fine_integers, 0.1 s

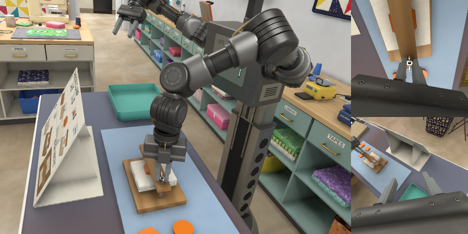R 501 -253 379, 58 40 -71, 57 -82 0, 61. L 606 316 113, 1 1 -100, -83 55 0, 14. Base. Camera 929 819 628, -50 -73 -47, -85 52 10
50123,-25346,37948,-25854,-8120,-10729,6087,60643,31578,11264,-14794,27585,78,1379,0,0,0

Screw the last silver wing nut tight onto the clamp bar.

50140,-25358,37966,-25853,-8121,-10731,6087,60744,31524,11248,-14916,27517,79,4679,-4,0,3
